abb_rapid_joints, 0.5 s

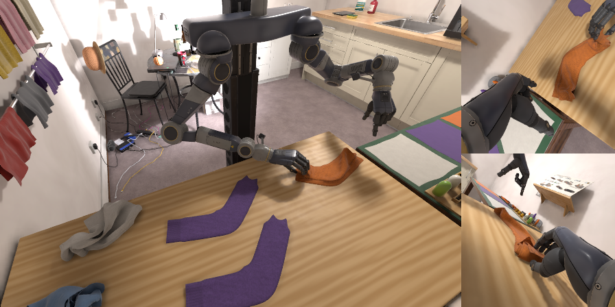R joints 84 39 -132 107 12 -3 17, 409 -2 805, 43 48 -76, 51 57 64, 27, tips 15 28 124, 21 70 125, 4 70 125, -12 68 122, -27 70 109. L joints 85 57 -69 110 75 -83 -18, 424 319 924, 0 0 -100, -85 52 0, 70, tips 15 12 123, 15 -103 125, 6 -43 74, -10 -40 66, -22 -39 60. Torso joints 531. Base. Camera 836 -507 1449, -67 31 -67, 44 90 -3
T_ROB_R: MoveAbsJ [84.2,39.1,-131.7,106.8,12.2,-2.7,16.6], vmax, fine, tool0;
T_ROB_R: g_MoveTo 27.0;
T_ROB_R: Set_thumb [14.9,28.0,124.0];
T_ROB_R: Set_index [20.9,69.9,125.4];
T_ROB_R: Set_middle [3.9,70.1,125.3];
T_ROB_R: Set_ring [-12.3,67.7,121.9];
T_ROB_R: Set_little [-27.5,69.6,109.3];
T_ROB_L: MoveAbsJ [85.4,57.1,-68.8,109.9,74.6,-82.8,-18.1], vmax, fine, tool0;
T_ROB_L: g_MoveTo 70.3;
T_ROB_L: Set_thumb [14.6,12.4,122.9];
T_ROB_L: Set_index [15.3,-102.7,124.7];
T_ROB_L: Set_middle [6.1,-43.3,74.2];
T_ROB_L: Set_ring [-10.1,-39.9,65.9];
T_ROB_L: Set_little [-21.6,-39.3,59.7];
Set_torso [530.7];
Set_base [0.0,0.0,0.0];

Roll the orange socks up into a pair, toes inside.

T_ROB_R: MoveAbsJ [83.9,38.7,-131.6,106.2,12.1,-2.5,16.5], vmax, fine, tool0;
T_ROB_R: g_MoveTo 10.7;
T_ROB_R: Set_thumb [15.8,39.0,121.3];
T_ROB_R: Set_index [20.9,60.9,123.9];
T_ROB_R: Set_middle [4.0,64.3,124.2];
T_ROB_R: Set_ring [-12.3,61.7,121.9];
T_ROB_R: Set_little [-27.5,63.7,109.3];
T_ROB_L: MoveAbsJ [85.4,57.1,-68.8,109.9,74.7,-82.8,-18.1], vmax, fine, tool0;
T_ROB_L: g_MoveTo 70.2;
T_ROB_L: Set_thumb [14.6,12.4,123.1];
T_ROB_L: Set_index [15.1,-105.6,123.8];
T_ROB_L: Set_middle [6.1,-43.3,74.1];
T_ROB_L: Set_ring [-10.2,-40.0,66.4];
T_ROB_L: Set_little [-21.2,-39.2,60.2];
Set_base [-0.2,-0.2,0.0];
